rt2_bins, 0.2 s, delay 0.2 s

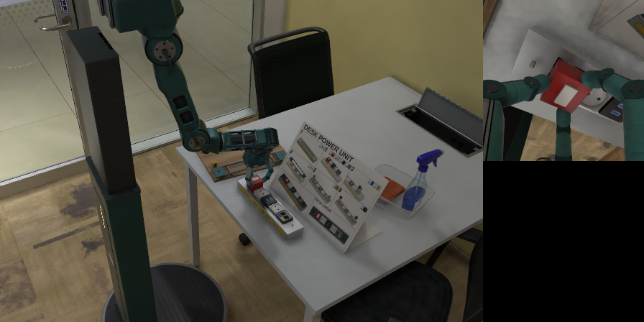R 405 -11 78, 0 -1 -100, 7 -100 1, 43, tips 0 -25 150, 28 16 152, -28 16 152. Base. Camera -359 -1269 1323, 38 69 -62, 88 -47 2

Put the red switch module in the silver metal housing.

0 128 128 126 128 128 129 207 128 128 128 128 128 128 128 128 128 128 128 128
